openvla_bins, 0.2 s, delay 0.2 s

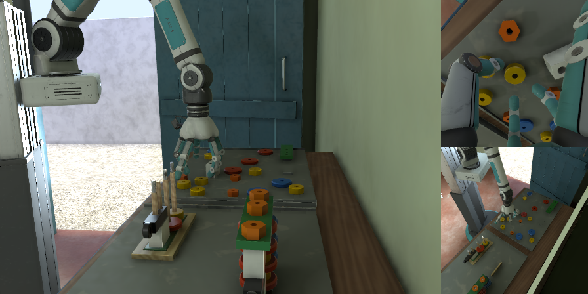R -54 62 1134, 3 98 22, 99 0 -15, 60, tips 0 -38 147, 111 -36 131, 23 30 146, -23 30 147, -113 -37 129. Base. Camera 358, -3 -98 -22

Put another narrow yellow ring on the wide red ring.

129 138 130 128 128 128 67 128 133 128 128 128 128 125 124 128 131 123 128 128 128 128 128 128 128
